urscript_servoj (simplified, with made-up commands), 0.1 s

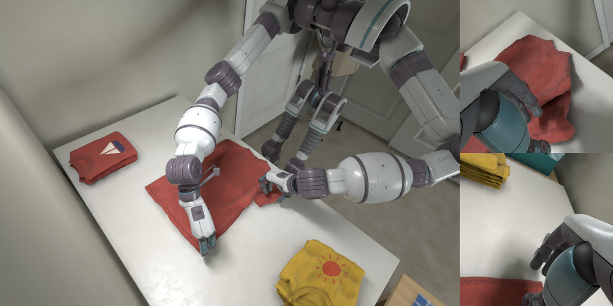R joints 82 -5 -62 39 72 -56 -36, 860 233 51, -1 0 -100, 37 93 0, 38, tips 21 29 153, 30 87 154, 6 87 154. L joints 61 65 -61 106 102 -61 -66, 550 266 50, 0 -2 -100, 4 100 -2, 39, tips 21 -29 153, 30 -87 155, 6 -88 154. Torso joints 510. Base. Camera 1062 527 841, -48 -49 -73, -75 66 5
right: servoj([1.4307, -0.0897, -1.0748, 0.6861, 1.2494, -0.9697, -0.6357])
right: rq_move(174)
right: set_thumb([0.021, 0.029, 0.153])
right: set_index([0.030, 0.087, 0.154])
right: set_middle([0.006, 0.087, 0.154])
left: servoj([1.0619, 1.1260, -1.0692, 1.8568, 1.7831, -1.0569, -1.1500])
left: rq_move(172)
left: set_thumb([0.021, -0.029, 0.153])
left: set_index([0.030, -0.087, 0.155])
left: set_middle([0.006, -0.088, 0.154])
set_torso([0.510])
set_base([0.000, 0.000, 0.0000])

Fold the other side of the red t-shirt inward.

right: servoj([1.4607, -0.1203, -1.1548, 0.5907, 1.3426, -0.9308, -0.7018])
left: servoj([1.0517, 1.1068, -1.0840, 1.8350, 1.7596, -1.0558, -1.1831])
left: set_index([0.030, -0.088, 0.154])
set_base([0.000, 0.000, -0.0002])
